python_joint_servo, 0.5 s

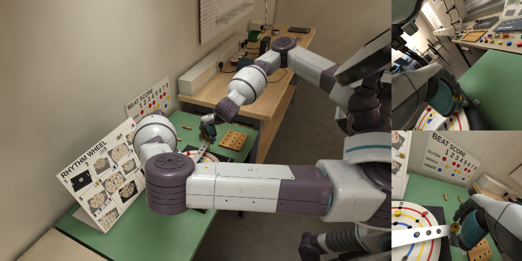R joints 123 43 -110 121 53 -92 118, 673 -155 136, -1 -2 -100, 81 -58 0, 37, tips 22 30 153, 33 88 154, 9 87 154. L joints 121 29 -108 84 118 -104 -143, 682 147 135, 0 -1 -100, 96 -28 1, 17, tips 22 -40 152, 34 -77 154, 9 -79 154. Torso joints 445. Base. Camera 246 748 923, 39 -70 -60, -89 -46 -4
right.servo_j([2.152, 0.742, -1.914, 2.112, 0.927, -1.605, 2.054])
right.gripper.move(0.037)
right.move_thumb(0.022, 0.030, 0.153)
right.move_index(0.033, 0.088, 0.154)
right.move_middle(0.009, 0.087, 0.154)
left.servo_j([2.115, 0.513, -1.881, 1.472, 2.056, -1.822, -2.492])
left.gripper.move(0.017)
left.move_thumb(0.022, -0.040, 0.152)
left.move_index(0.034, -0.077, 0.154)
left.move_middle(0.009, -0.079, 0.154)
torso.move(0.445)
base.move(0.000, 0.000, 0.000)

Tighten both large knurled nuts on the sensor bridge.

right.servo_j([2.183, 0.873, -1.960, 2.165, 0.818, -1.259, 1.605])
right.move_thumb(0.022, 0.029, 0.153)
right.move_index(0.034, 0.086, 0.155)
left.servo_j([2.114, 0.509, -1.880, 1.472, 2.060, -1.821, -2.487])
left.gripper.move(0.002)
left.move_thumb(0.019, -0.061, 0.145)
left.move_index(0.033, -0.068, 0.151)
left.move_middle(0.008, -0.068, 0.150)
